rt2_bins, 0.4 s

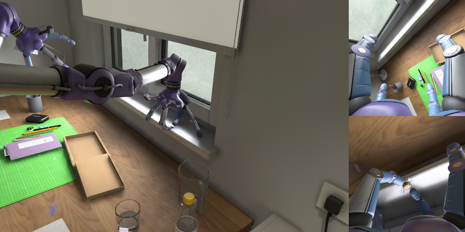R 791 -333 2, 0 0 -100, 100 -4 0, 28, tips 0 -24 163, 130 0 170, 1 24 162, -135 0 166. L 659 208 237, 68 -7 -73, -24 -96 -14, 195, tips 0 110 179, 110 0 179, 0 -110 179, -110 0 179. Camera -98 -832 523, 80 44 -42, 50 -87 4

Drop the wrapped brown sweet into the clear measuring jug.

0 128 127 125 128 128 128 215 128 127 128 134 128 123 127 128 128 122 128 124 128 128 128 128 128 128 0 128 128 128 128 128 128 128 128 128 128 128 128
